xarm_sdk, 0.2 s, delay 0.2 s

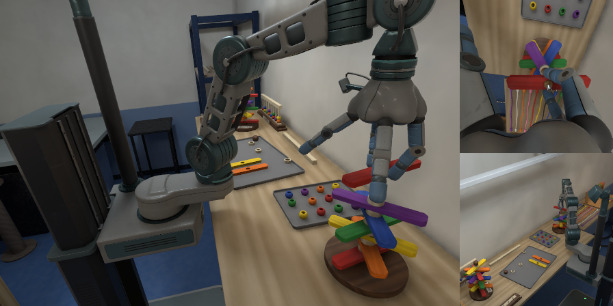R 499 -294 266, 0 0 -100, 79 -61 0, 139, tips 0 -126 136, 32 0 163, 0 32 163, -126 0 136. Base. Camera 178 -643 498, 14 90 -42, 98 -19 -8
arm.set_servo_cartesian([498.6, -294.2, 266.0, -179.9, -0.3, 52.4])
arm.set_gripper_position(739)
arm.move_thumb(0.0, -126.4, 135.6)
arm.move_index(32.4, 0.0, 163.0)
arm.move_middle(0.0, 32.1, 163.0)
arm.move_ring(-126.0, 0.0, 135.7)
base.move(0.0, 0.0, 0.0)

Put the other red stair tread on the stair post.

arm.set_servo_cartesian([498.5, -294.2, 216.7, -180.0, -0.2, 52.4])
arm.set_gripper_position(720)
arm.move_thumb(0.0, -125.7, 135.1)
arm.move_index(28.7, 0.0, 162.2)
arm.move_middle(0.0, 28.3, 162.1)
arm.move_ring(-125.9, 0.0, 135.8)
